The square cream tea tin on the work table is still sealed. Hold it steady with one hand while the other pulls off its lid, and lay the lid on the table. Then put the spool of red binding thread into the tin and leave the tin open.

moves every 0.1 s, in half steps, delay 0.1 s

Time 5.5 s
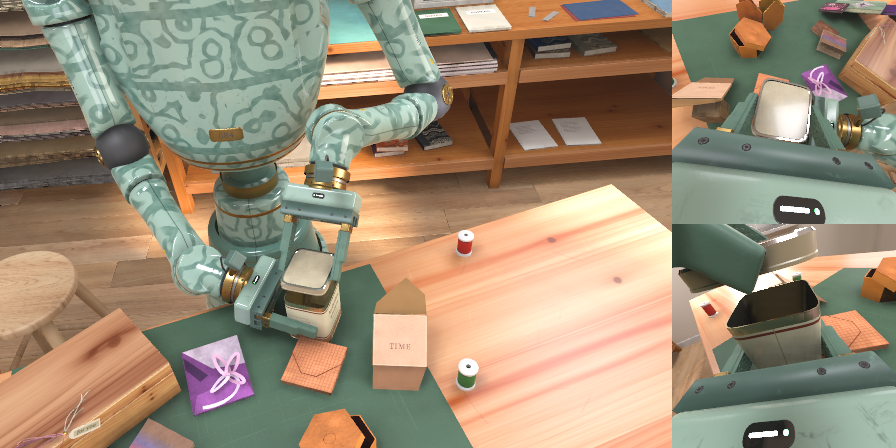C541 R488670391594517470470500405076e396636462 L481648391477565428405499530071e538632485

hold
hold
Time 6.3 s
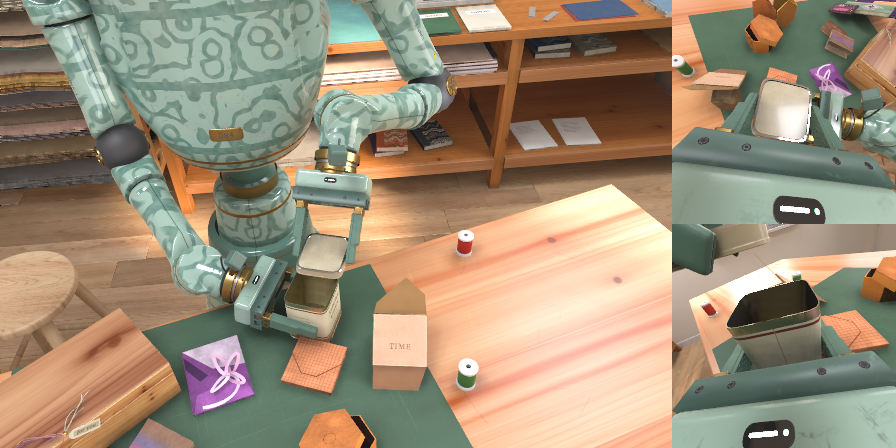C541 R488670391594517470470500405076e396636462 L489648398482567428403499523071e541630493

L594544542506476497500e533464568
L598548528508476497500e531466550
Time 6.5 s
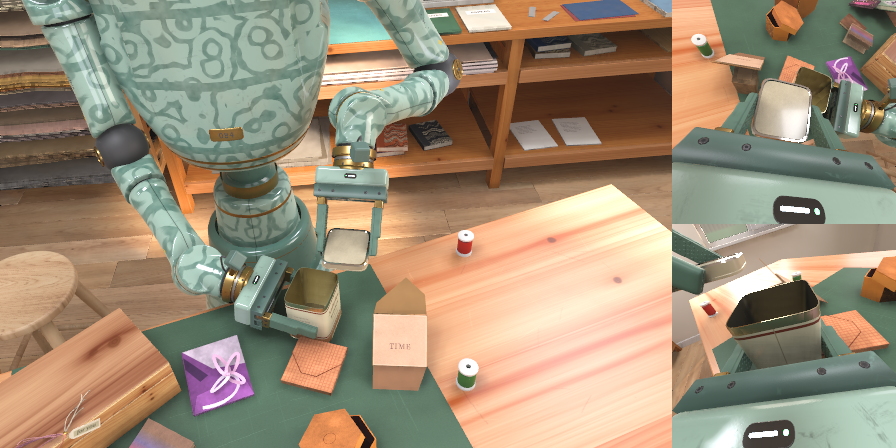C541 R488670391594517470470500405076e396636462 L498652404488569428401498515071e545626502

L599550518508478499500e527468535
L595550504506480499500
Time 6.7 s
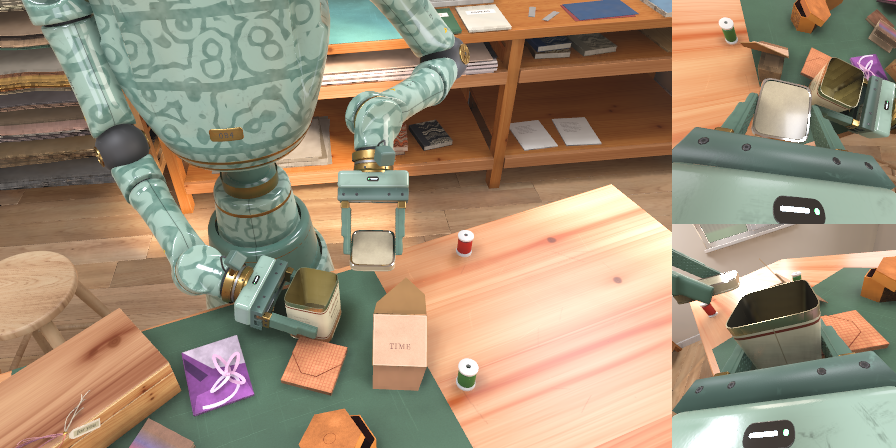C541 R488670391594517470470500405076e396636462 L509657407495571430400499506071e549622508

L588550493506482497500
L571548489504484498500
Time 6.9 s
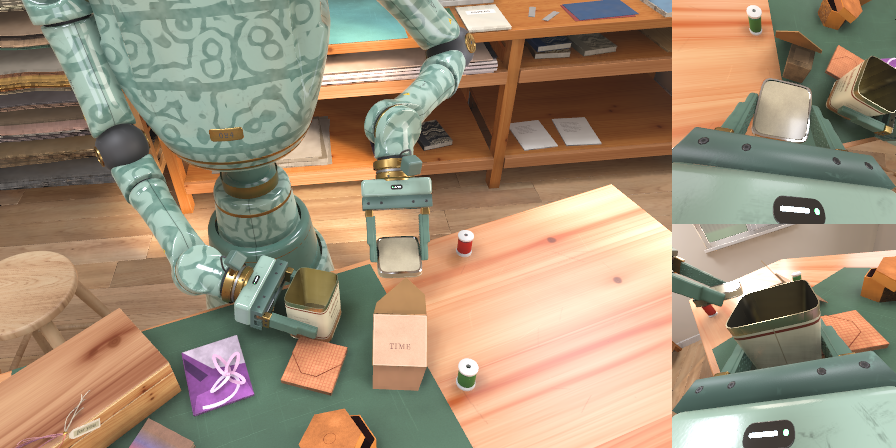C541 R488670391594517470470500405076e396636462 L519662407500572431400499499071e552619510

L549542492502488500500
L528536496502494500500
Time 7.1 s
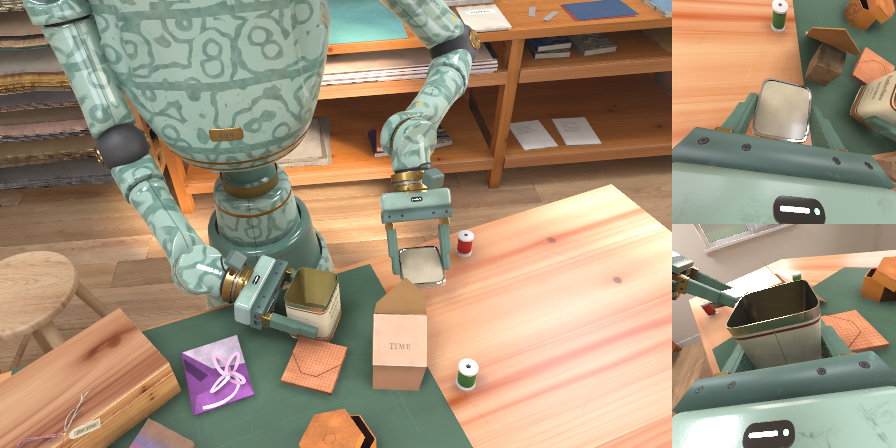C541 R488670391594517470470500405076e396636462 L527668406505574432400500493071e553618509

L512530498e490508499
L506526499
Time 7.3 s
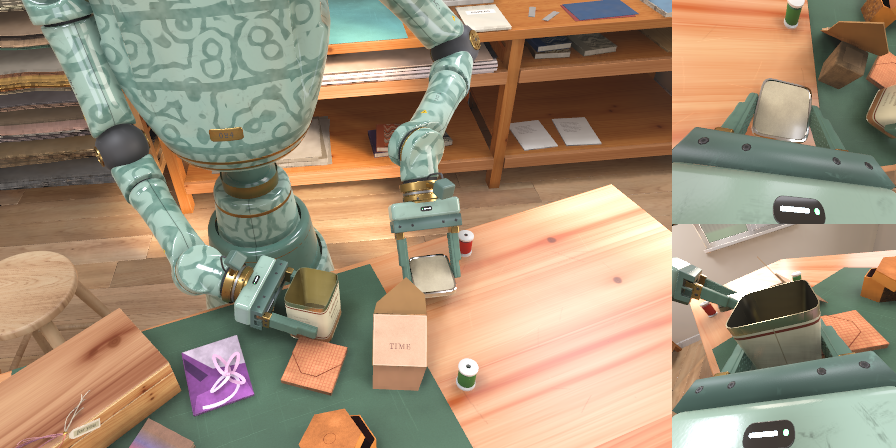C541 R488670391594517470470500405076e396636462 L531672405507574433401500490071e553618508

L504524499500498500500
L502522500
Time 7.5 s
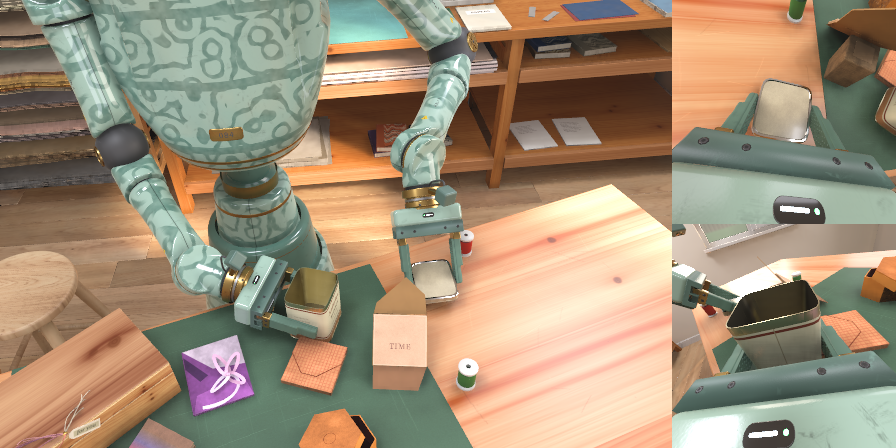C541 R488670391594517470470500405076e396635462 L531675405507574433401500490071e552619509

L500516500
L500508500
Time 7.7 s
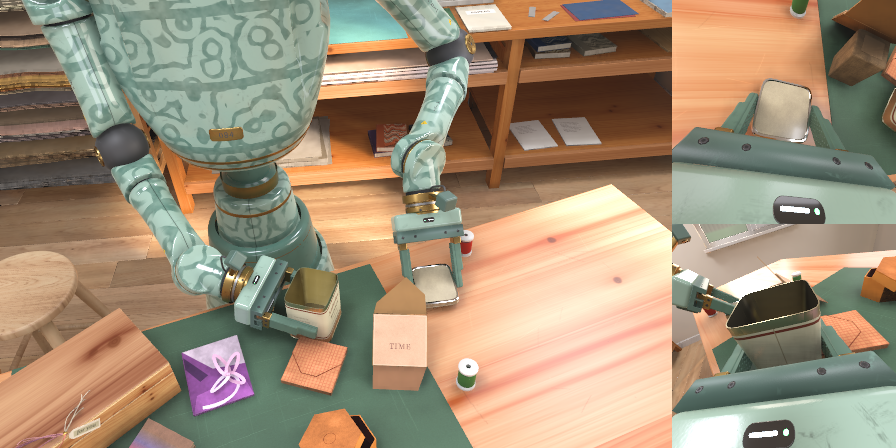C541 R488670391594517470470500405076e396636462 L532677405507574433401500489071e551620508

hold
hold
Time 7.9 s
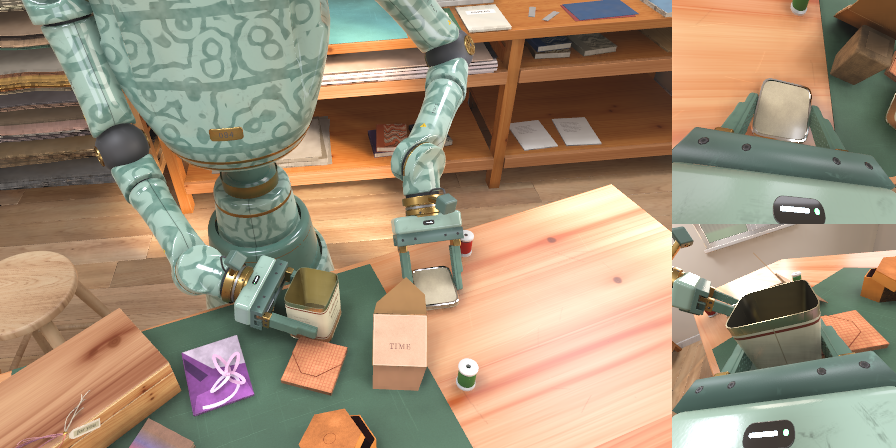C541 R488670391594517470470500405076e396635462 L532678405507574433401500489071e550620508

L500502500502500500520
hold
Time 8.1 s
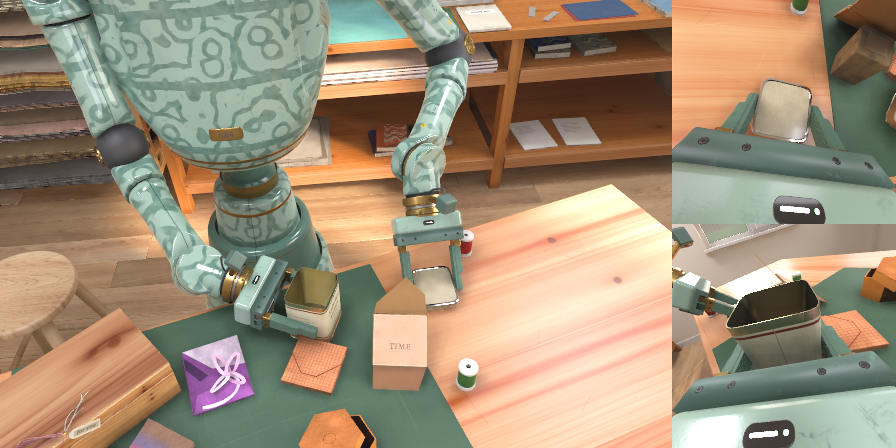C541 R488670391594517470470500405076e396635462 L532678405507574433401499489071e550620508

hold
L498502498500500498500
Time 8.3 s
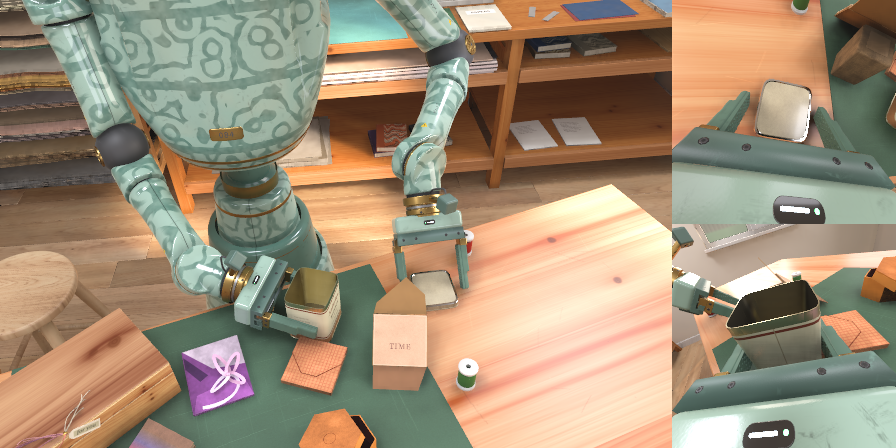C541 R488670391594517470470500405076e396635462 L532678405507574433401499489090e551620508

L498488500
L501464504500498500500
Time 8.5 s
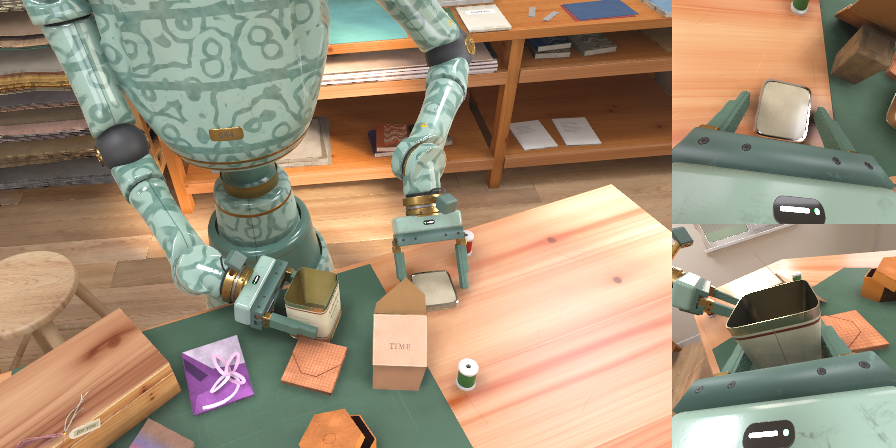C541 R488670391594517470470500405076e396635462 L532678405507574433401500489091e551620508

L509446523500488500500
L520448558502472500500e473496560
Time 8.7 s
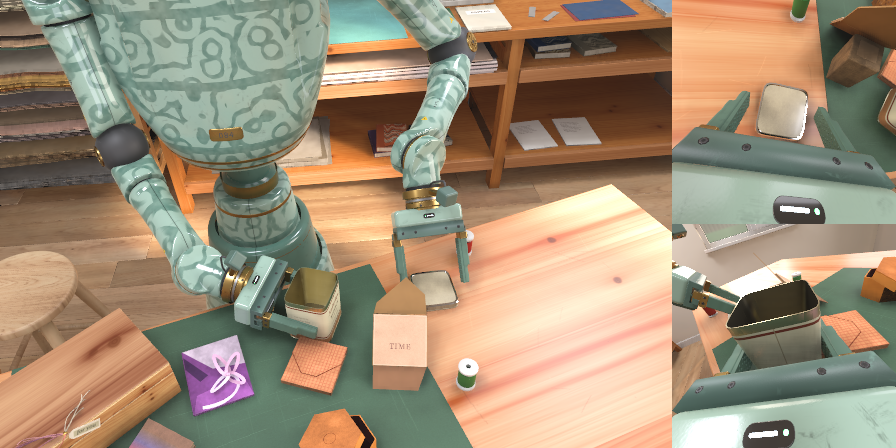C541 R488670391594517470470500405076e396636462 L532673406508574433401500488091e552619509

L529456583502458500493
L535464596502450500500
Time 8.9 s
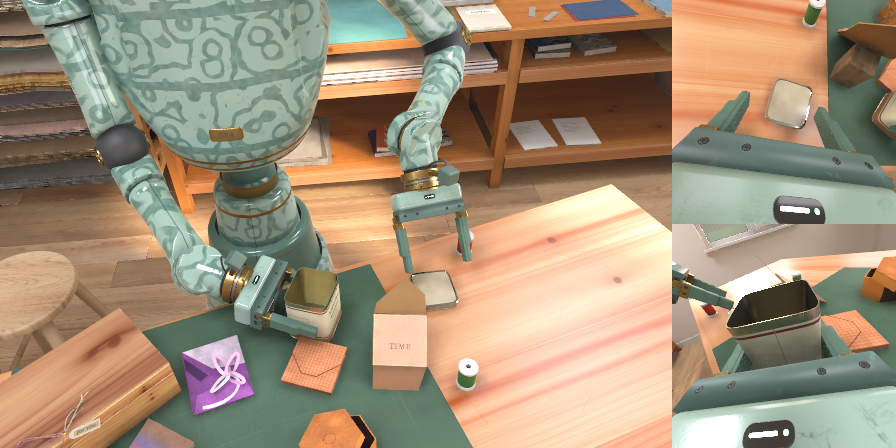C541 R488670391594517470470500405076e396636462 L535668413516575436403500476091e550618515

L534472594502452498490
L529478583502460498500e432490567
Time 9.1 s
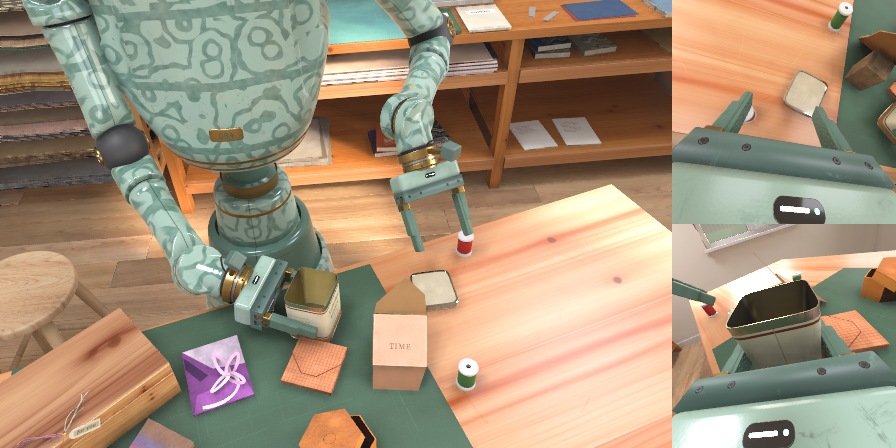C541 R488670391594517470470500405076e396636462 L539664424527575440409500459076e544618524

L522484562502470500492
L516490542500478500500
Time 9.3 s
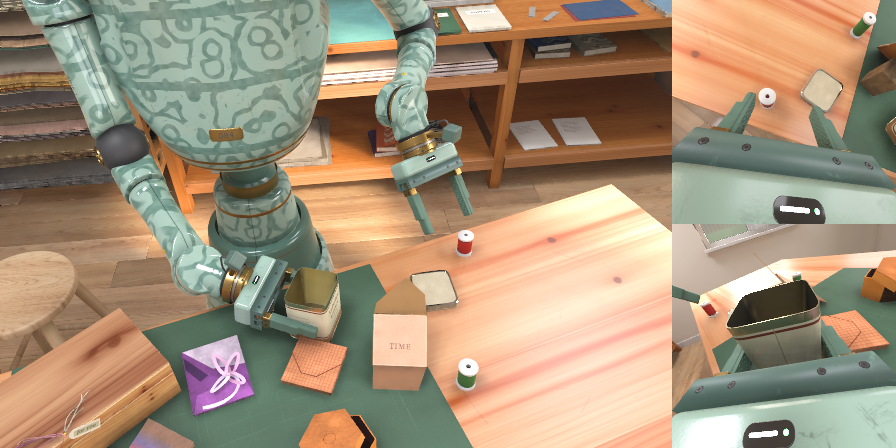C541 R488670391594517470470500405076e396636462 L541662432535576445415500447068e537616532

L509496523500486498500
L504498512
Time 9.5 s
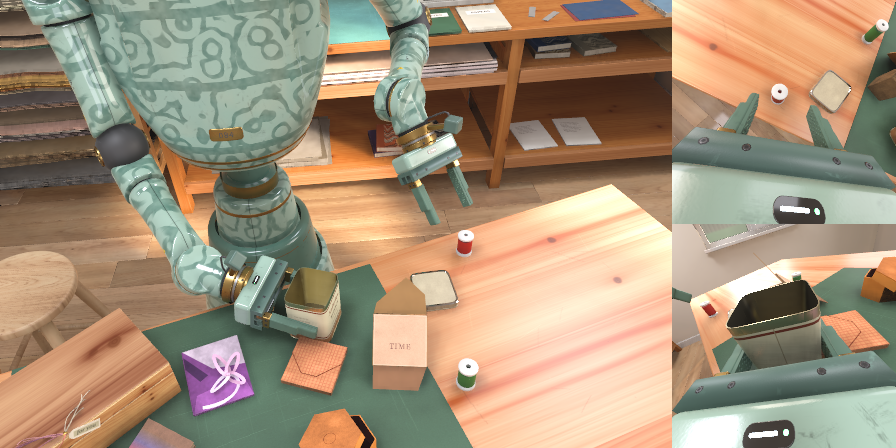C541 R488670391594517470470500405076e396636462 L543661435539575447419500441068e533615535

L501498506
hold
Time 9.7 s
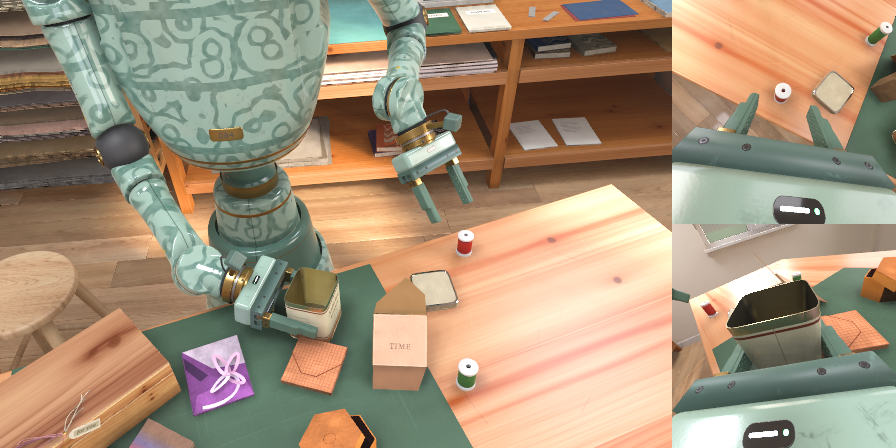C541 R488670391594517470470500405076e396636462 L543661436540575448420501440068e532615536

hold
hold
L512520486500498500495
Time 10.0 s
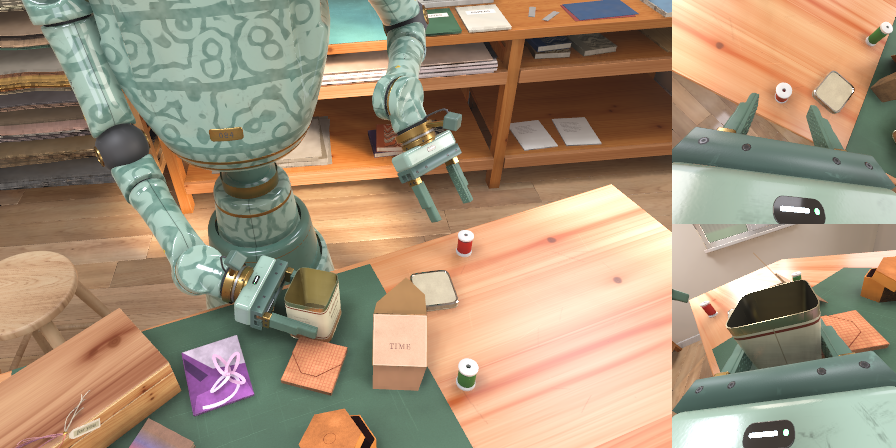C541 R488670391594517470470500405076e396636462 L543661436540575448420501440068e532615537

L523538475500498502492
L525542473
